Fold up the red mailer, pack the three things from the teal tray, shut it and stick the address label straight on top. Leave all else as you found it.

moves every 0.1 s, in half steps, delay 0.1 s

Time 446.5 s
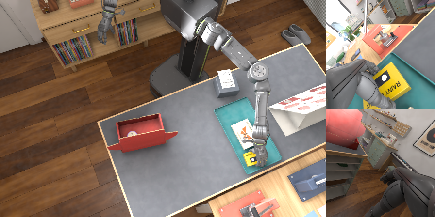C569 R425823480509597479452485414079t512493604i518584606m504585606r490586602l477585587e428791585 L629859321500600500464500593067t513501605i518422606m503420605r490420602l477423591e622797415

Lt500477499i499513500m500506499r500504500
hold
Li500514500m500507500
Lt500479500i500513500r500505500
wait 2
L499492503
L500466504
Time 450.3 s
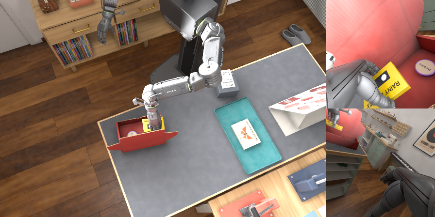C569 R425824480509597479452485414079t512493604i518584606m504585606r490586602l477585587e429791585 L489834354501600501476500597065t513500605i518423605m503421605r489421602l477425592e557769396

L490500497
hold
hold
hold
hold
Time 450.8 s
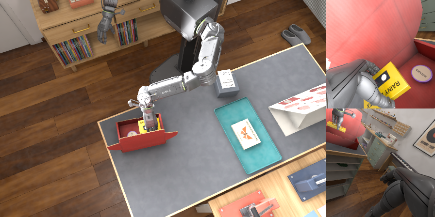C569 R425823480509597479452485414079t512493604i518584606m504585606r490586602l477585587e429791586 L486834353500600500474500597065t513500605i518423605m503421605r489421602l477425592e550768398

L503500501
L504500500
Ll501500500
hold
hold
L503530497
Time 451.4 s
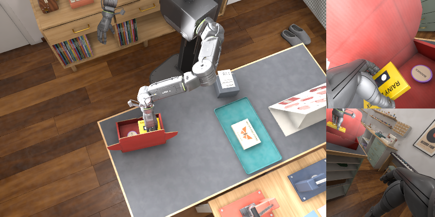C569 R425823480509597479452485414079t512493604i518584606m504585606r490586602l477585587e429791586 L486835353500600500474500597065t513500605i518423605m503421605r489421602l477424592e550769398

L504560494
L505586492t500478500l499500500
L504592494
L503588497e480542497
L503578501
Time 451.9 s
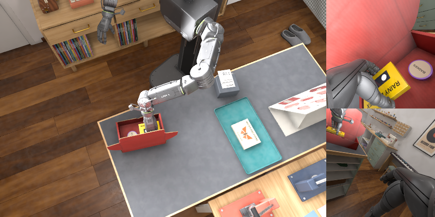C569 R425823480509597479452485414079t512493604i518584606m504585606r490586602l477585587e429791586 L486846352501600500474500597065t513500605i518423605m503421605r489421602l477425592e548775396

L503560501
L503546501
L503528501
hold
hold
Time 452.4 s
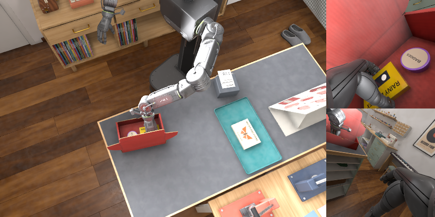C569 R425823480509597479452485414079t512493604i518584606m504585606r490586602l477585587e429791586 L486859352500600500474500597065t513500605i518423605m503421605r489421602l477425592e545781396

hold
Lt500483501i500509501m500504500r501503500l500499500
Lt500494500i500503500m500501500r500501500
Lt500501500i500499500m500499500r500499500
Lt500501500i500499500m500499500r500499500l500499500
Lt500502500i500498500m500498500r500498500l500498499
Lt500502500i500498500m500497500r500497500l500498499
Lt500505499i500494500m500494500r500494500l499493497
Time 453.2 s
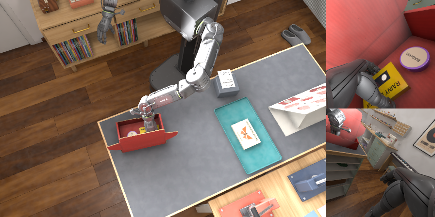C569 R425823480509597479452485414079t512493604i518584606m504585606r490586602l477585587e429791586 L486860352500600500474500597070t513502605i518420605m503419605r489419602l477424591e545781396

Lt500511496i500488497m500489498r500489498l499486493
Lt500516494i500485494m500485495r500486495l499479488
Lt500518491i500483490m500483491r500483491l499479484
Lt500514492i500485491r500489493l499486489
Lt498508494i500490493m500491493r500491494
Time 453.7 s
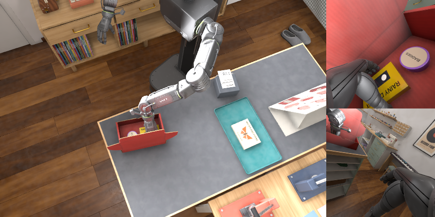C569 R425823480509597479452485414079t512493604i518584606m504585606r490586602l477585587e429791586 L486860352500600500474500597081t513519599i518403600m503403601r489402597l477406581e545781396

Lt500504496l499497497
Ll499497497
Lm501498499
Lm501498499
L503494501m501497499
L503464501
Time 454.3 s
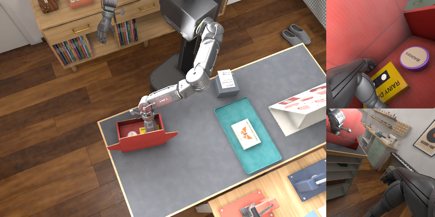C569 R425823480509597479452485414079t512493604i518584606m504585606r490586602l477585587e429791586 L486860352500600500474500597081t513527593i518394593m503395595r489394591l475398573e545781396

L503430501
L510396509500504500500t500502499m500498499e529442504
L524380518500506500500e551432504
L553390542500516500500e584430502
Re499506496 L583412560500524500500e623444502
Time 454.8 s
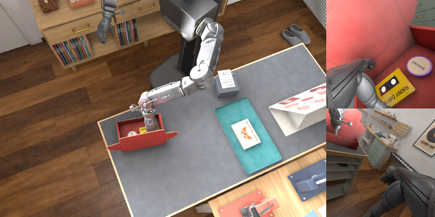C569 R425823480509597479452485414079t512493604i518584606m504585606r490586602l477585587e429791586 L487846353500600500476500597081t513527593i518394593m504393594r489394591l475398573e550773396

L617444564500538500500m499501500e662468504
L641468559502546499500t500499500e691500512
L655484552504554499500e713544523
L657494546504556499500e723602540
L658500542502558499500e718648566
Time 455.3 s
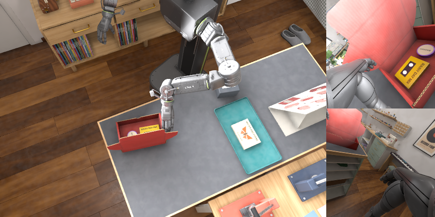C569 R425823480509597479452485414079t512493604i518584606m504585606r490586602l477585587e429792585 L510833364500600499501501600081t513528592i518394593m503393594r489393591l475398573e583768398

L660502532502556499500e698668595
L665504516500552500500e669654621
L665508501499548498500e637616634
L670512486499546498500
L671512477499544496500
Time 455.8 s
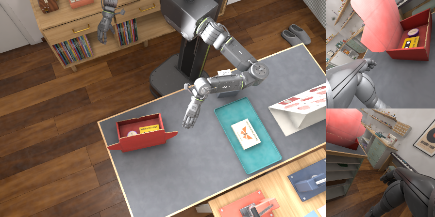C569 R425823480509597479452485414079t512493604i518584606m504585606r490586602l477585587e429791585 L542834369499600500539500592081t513527592i518394593m503393594r489393591l475398573e623798416

L669512476499542498500
L666514475499542498500e539544590
L664512475499542498500
L665514477499544498500e519512550
L663514478499544498500e518484536
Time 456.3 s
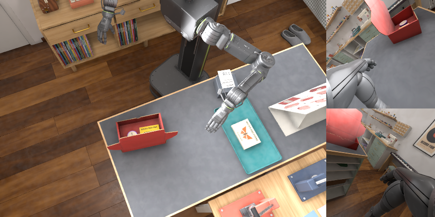C569 R425823480509597479452485414079t512493604i518584606m504585606r490586602l477585587e428792585 L576837364500600500565500576081t513527592i518393593m503393594r489393591l475398573e636809438

L663514478500544500500e516452513
L660514477498544501500e509438496
L651518476497540499500e501432476
L619536482497532499500e494452468
L583554487497522497500e491478471
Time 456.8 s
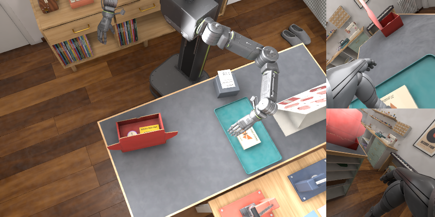C569 R425823480509597479452485414079t512493604i518584606m504585606r490586602l477585587e428792585 L609840359499600501585501552081t513527592i518394593m503393594r489393591l475398573e638801441

L545550493499512496500e492494479
L521530498
hold
hold
hold
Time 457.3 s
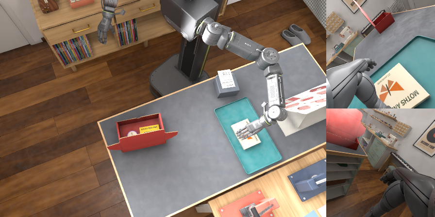C569 R425823480509597479452485414079t512493604i518584606m504585606r490586602l477585587e428792585 L620848357500600500590500543081t513527592i518393593m503393594r489393591l475398573e637798437

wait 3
L499498503
hold
hold
L504520499500502500500
L507542495
L506556493
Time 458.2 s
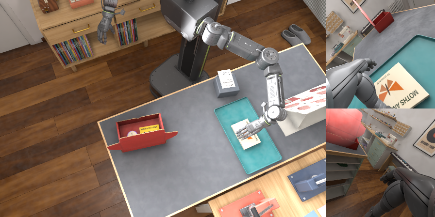C569 R425823480509597479452485414079t512493604i518584606m504585606r490586602l477585587e428792585 L620849357500600500590500543081t513527592i518393593m503393594r489393591l475398573e637798437

L507558495
L504552499
L503544501
L501528502
hold
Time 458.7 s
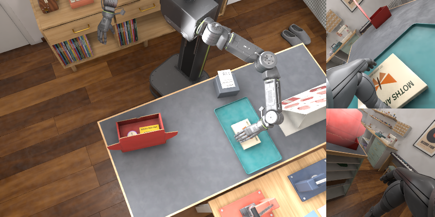C569 R425823480509597479452485414079t512493604i518584606m504585606r490586602l477585587e428792585 L621861355500600500590500543081t513527592i518393593m503393594r489393591l475398573e635801434

hold
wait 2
Lt500496503i500506504m500505504r500505504l501505505
Lt500491507i500512508m500511508r500511508l501510509
Lt500490507i500512508m500512508r500512508l501511509
Lt500494504i500511507m500512507r500513507l501510508
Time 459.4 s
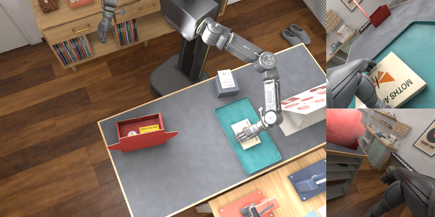C569 R425823480509597479452485414079t512493604i518584606m504585606r490586602l477585587e428792585 L621862355500600500590500543081t513524595i518399597m503397597r489398595l476402578e635801434

Lt500504497i500500499m501511505r500501500l500504503
Lt500497501i500504501m501502500r500502500l500500501
Lt500488505i500506501m501503499r501501500
Lt500483507i500511503m501507500
Li500510504m500508502r500503501
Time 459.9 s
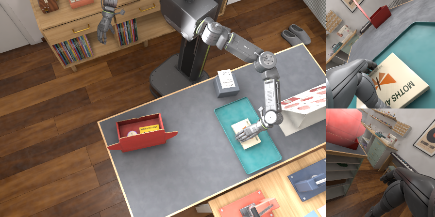C569 R425823480509597479452485414079t512493604i518584606m504585606r490586602l477585587e428792585 L621861355500600499590501543081t513522597i518404600m503400600r489404599l476410584e635802434

Lt500485505i499513505m500509503r500505502l500502501
Li499514506
Lt500486504i500515505m500509503r500505502l500502502
Li500516505r500505502
hold
L501492502
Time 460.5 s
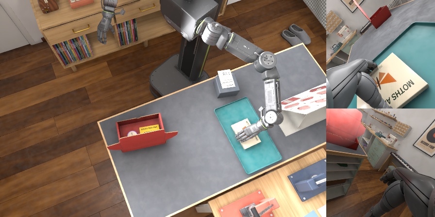C569 R425823480509597479452485414079t512493604i518584606m504585606r490586602l477585587e428792585 L621861355499600499590501543081t514518599i518404600m503404601r489405599l476412586e635802434

L501470502t499488504m500508503r500506502
L501440502
L501412502t497488504m500506502
L491396505500498500500e509462513
L476398509500494500500e512460519
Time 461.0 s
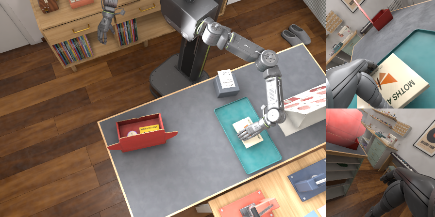C569 R425823480509597479452485414079t512493604i518584606m504585606r490586602l477585587e428792585 L621852355500600500590500543081t514519599i518405601m503406602r489406600l476412586e636799435

L446416515500486500500
L412444521500478500500t496487503i500514504m500505501r501505502
L386468527500470500500
L371482533501466502500
L365486535499466503500i500515505m500506501r501507502
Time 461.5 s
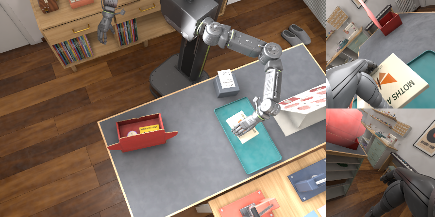C569 R425823480509597479452485414079t512493604i518584606m504585606r490586602l477585587e428792585 L607838358501600500584499555081t514518599i518405601m503405602r489406600l476412586e639793441

L363488534499466503500
L363488534499466503500
L363488534499464503500t496490503i500516505e488472475
L363488534500464504500e483482462
L363488534500464504500e474496444
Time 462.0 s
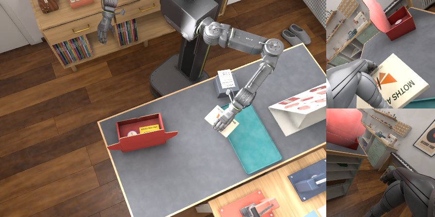C569 R425823480509597479452485414079t512493604i518584606m504585606r490586602l477585587e428792585 L579836365502600500567499574081t513518599i518405601m503406602r490406600l476412586e639785442

L365488533499464503500
L365488533499464503500
L365488528499464503500
L365488522499462503500
L383490513499466503500t498490503r500507502
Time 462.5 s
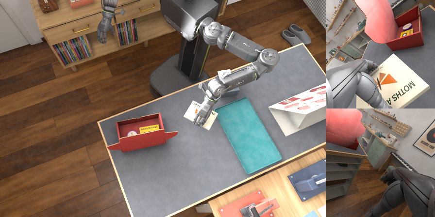C569 R425823480509597479452485414079t512493604i518584606m504585606r490586602l477585587e428791585 L551834371501600500547500588081t513519599i518405601m503406602r490406600l476412586e631786427

L412492504499472503500
L439496498499480503500
L455496496500484500500
L462498495500486500500
L461498494500488500500
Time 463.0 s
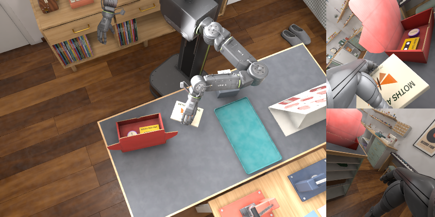C569 R425823480509597479452485414079t512493604i518584606m504585606r490586602l477585587e428791585 L535833371500600500530500595081t513519599i518405601m503406602r490406600l476412586e618791411

L461500494500488500500
L449500490500484500500
L432498485500476500500e419454452
L417494479498470501500e390410448
L401490472497462499500e361388451
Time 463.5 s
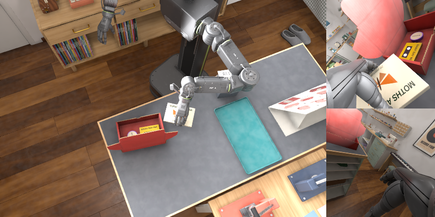C569 R425823480508597479452485414079t512493604i518584606m504585606r490586602l477585587e428791585 L523834369499600501519499598081t513519599i518405601m503406602r490406600l476412586e606791403

L391490467497456497500e339392461
L380494463497458499500e325408475
L375498458497462499500e320430490
L373502455498468501500e325460501
L372506451498474501500e332492509
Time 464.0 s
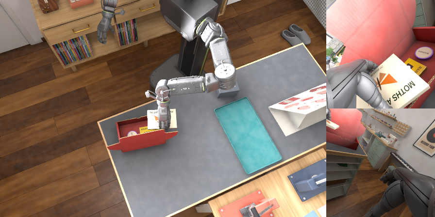C569 R425823480509597479452485414079t512493604i518584606m504585606r490586602l477585587e428792585 L500834361501600501491499600081t513519599i518405601m503406602r490406600l476412586e575771395

L373508448498476501500e335518517
L375510449499480503500e340538523
L406510463499486503500
L446508482499492503500
hold
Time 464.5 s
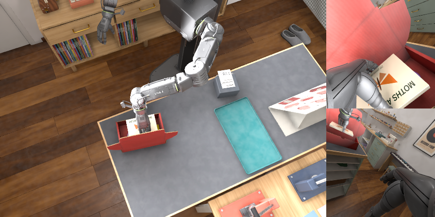C569 R425824480509597479452485414079t512493604i518584606m504585606r490586602l477585587e429791585 L476835351501600500475500597081t513519599i518405601m503406602r490406600l476412586e542773399

Lt499490503i499515504m500507502r500507502
hold
hold
hold
hold
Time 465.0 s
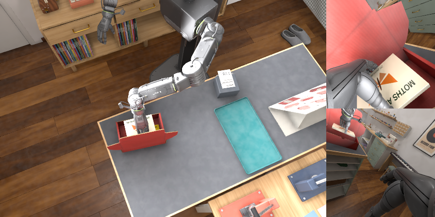C569 R425823480509597479452485414079t512493604i518584606m504585606r490586602l477585587e429791586 L475836351500600500474500597081t515519599i517406601m503407603r489407600l476412586e539774400

L504500500t496489503m500506501
hold
hold
hold
L506534493
L508568488
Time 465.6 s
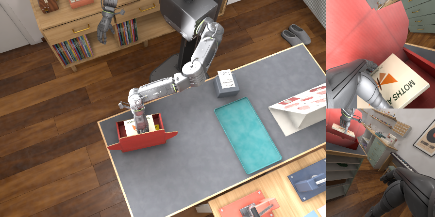C569 R425823480509597479452485414079t512493604i518584606m504585606r490586602l477585587e429791586 L475836351500600500475500597081t515519599i517406601m503407603r489407600l476412586e539774399

L508592486t495489503i501515504r501507502
L507592491
L505576496e484540502
L504558500
L503534501
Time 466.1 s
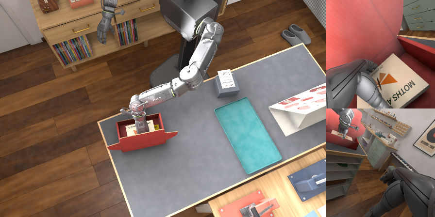C569 R425823480509597479452485414079t512493604i518584606m504585606r490586602l477585587e429791586 L476852349500600500475500597081t514519599i518406601m503407603r490407600l476412586e537783399

hold
hold
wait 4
L503496501
hold
hold
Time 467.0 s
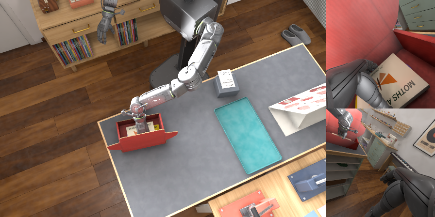C569 R425823480509597479452485414079t512493604i518584606m504585606r490586602l477585587e429792586 L476856349500600500475500597081t514519599i518406601m503407603r490407600l476412586e536785399

hold
Lt499494503i500507503m500503501r500504501
Lt501500500i500500501m500500501r500500501
Lt500500499i500499499m500499499r500499499l500499499
Lt499500500i500499499m500498499r500498499l500498499
Lt499501499i500499498m500498498r500498498l500497498
Lt499502498i500498498m500497498r500497498l500497498
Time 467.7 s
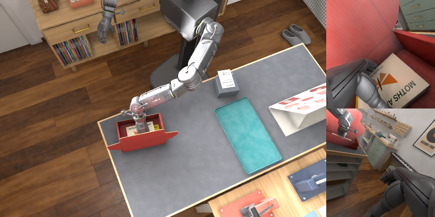C569 R425823480509597479452485414079t512493604i518584606m504585606r490586602l477585587e429792586 L476856349500600500475500597081t514522598i518404600m503404602r489405600l476411585e536785399

Lt500504496i500494496m500494496r500493495l500493494
Lt498503497i500495497m500494496
Lt499501499r500495497l500494495
Lt499499501
Ll500497497
Lm501498499l499497497
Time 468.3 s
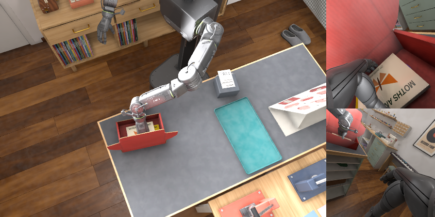C569 R425823480509597479452485414079t512493604i518584606m504585606r490586602l477585587e429792586 L475856349500600500475500597081t512524596i518398596m503399598r489397594l477405580e536785399

Lt500499500m501497499
hold
L504486500
L504462500
L503436501m500498499
L502416506l499497497
L498406516e508450505
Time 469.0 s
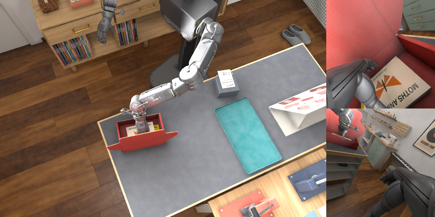C569 R425823480509597479452485414079t512493604i518584606m504585606r490586602l477585587e429792585 L476850349500600500474500597081t512523596i518398596m504397597r489397594l477404580e538783399

L494406534e505442509
L490410551m500501500e500432517
L485416566e493424526
L492432569500508500500e505426524
L508454565499522503500e534438510
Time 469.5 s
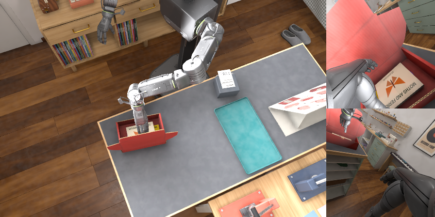C569 R425823480509597479452485414079t512493604i518584606m504585606r490586602l477585587e429792585 L473832357500600499475501597081t512523596i518398596m504397597r489397594l477403579e539770401

L526476556500536504500l499497497e565454496
L537490552500544506500e582474485
L539494551501546508500e590488483
L539494551501548508500l500498498
L537494550499548509500
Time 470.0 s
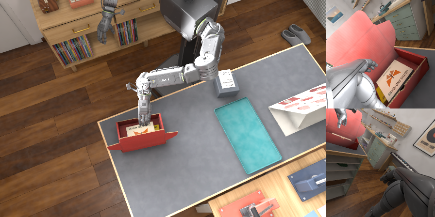C569 R425823480509597479452485414079t512493604i518584606m504585606r490586602l477585587e429791586 L478827368496600499500501600081t512523596i518398596m504397597r489397594l476402578e551760400

L537494550499548509500
L537494552499548509500e589524487
L539494551501548508500e591538486
L538492549499546509500e590544489
L538494549498546507500e586544495
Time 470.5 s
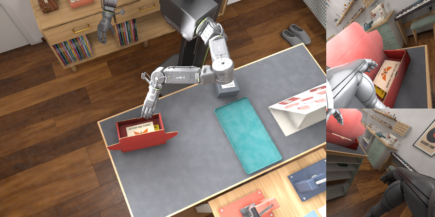C569 R425823480509597479452485414079t512493604i518584606m504585606r490586602l477585587e429792585 L485826379489599500534503594081t512523596i518398596m504397597r489397594l476402578e570763398

L537494550499546509500e581548499
L537494550498548507500e581548503
L537492550499548509500
L538494549499548509500
L538494548499548509500
